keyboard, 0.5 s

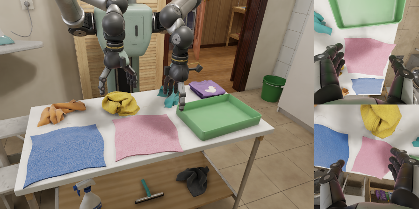R -142 394 790, 0 100 0, 78 0 63, 113, tips 0 -66 145, 23 64 147, 0 64 147, -23 64 147. L 85 425 766, -2 100 0, 25 0 -97, 113, tips 0 67 145, 23 -64 146, 0 -64 146, -23 -64 146. Base. Camera 1374, 2 51 86, 100 -3 0

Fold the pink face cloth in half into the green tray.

R> d6 f17 s26 q15 x17 thumb 0 8 1 index 0 -7 0 middle 0 -7 0 ring 0 -7 0 L> a2 f10 s4 x18 thumb 0 -8 1 index 0 8 0 middle 0 8 0 ring 0 8 0
